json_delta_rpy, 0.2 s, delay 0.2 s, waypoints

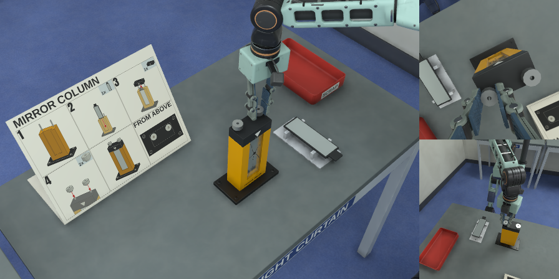R 640 115 242, 1 0 -100, 23 97 0, 24. Base. Camera 85 799 1128, 48 -45 -75, -69 -73 0

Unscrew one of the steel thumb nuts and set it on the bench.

{"arm": {"position": {"x": -2.8, "y": -1.5, "z": -2.0}, "rotation": {"roll": -0.4, "pitch": 0.2, "yaw": -6.0}, "grip": 0.24}, "base": {"forward": 0.5, "left": -0.3, "turn_left": 0.0}}
